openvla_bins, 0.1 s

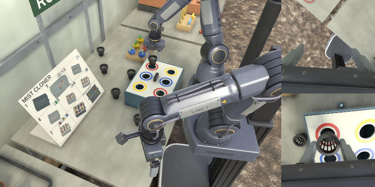R 72 -210 1383, -3 69 72, 92 30 -26, 53. L 25 206 775, -3 69 72, -22 -71 67, 110. Base. Camera 1025, 3 -69 -72

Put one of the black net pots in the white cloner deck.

127 133 133 128 128 128 116 128 128 128 128 128 128 255 128 128 128
